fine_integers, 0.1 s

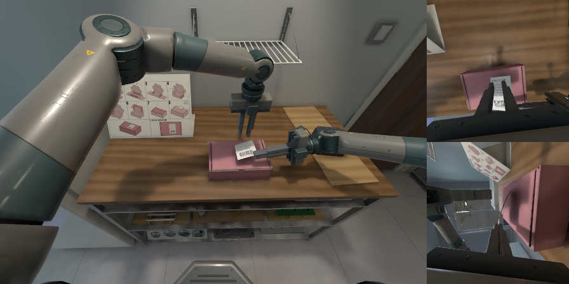R 508 -162 135, -10 98 -17, -18 -19 -96, 0. L 598 -122 155, 0 0 -100, 4 -100 0, 22. Base. Head 0 47. Camera 135 -3 606, 68 0 -73, 0 -100 0
50779,-16171,13459,-17485,889,2198,2,59789,-12186,15540,-31359,-679,3,2200,0,0,0,2,8203

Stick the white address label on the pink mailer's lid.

50220,-16132,10382,-17432,1296,1893,0,59802,-12095,11467,-31350,-675,-1,2200,1,2,4,8,8200
